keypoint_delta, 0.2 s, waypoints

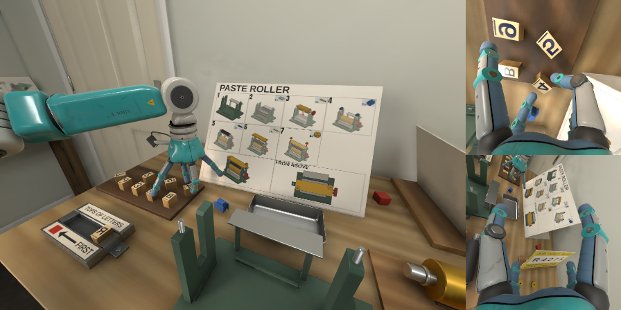R 357 -14 141, -53 47 70, 81 5 59, 126, tips 0 -73 123, 72 0 123, 0 72 123, -72 0 123. L -109 256 362, -1 100 -1, -50 1 87, 35, tips 0 25 123, 85 0 117, 0 -24 123, -85 0 117. Camera 296, 0 44 90, 100 0 0

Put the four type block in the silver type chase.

R500500500 L500490500504499513496500489t500505500i509500494m500495500r491500493
